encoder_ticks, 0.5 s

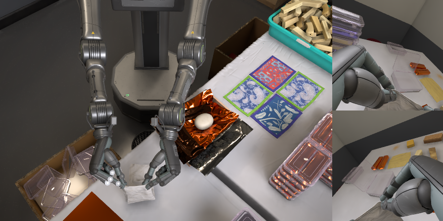R joints 69 5 38 3 -38 81, 1027 -63 926, 56 65 -51, 76 -66 -1, 0, tips 14 50 148, 22 60 150, 8 54 74, -12 51 67, -26 49 60. L joints 71 2 33 -3 -34 86, 1027 27 919, 57 -65 -50, -75 -66 0, 0, tips 17 -45 149, 20 -60 149, 8 -54 75, -12 -51 67, -26 -50 60. Torso joints 596. Camera 1337 61 1842, -55 2 -84, 1 100 2
2828,2105,2479,2082,1616,2972,0,14,50,148,22,60,150,8,54,74,-12,51,67,-26,49,60,2852,2072,2422,2017,1661,3029,0,17,-45,149,20,-60,149,8,-54,75,-12,-51,67,-26,-50,60,596

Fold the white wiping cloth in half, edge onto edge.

2734,2081,2602,2063,1633,2861,0,19,65,143,23,46,144,8,54,74,-12,51,67,-26,49,60,2773,2055,2557,1969,1578,2923,0,19,-64,143,23,-45,144,8,-54,75,-13,-52,67,-25,-49,61,596
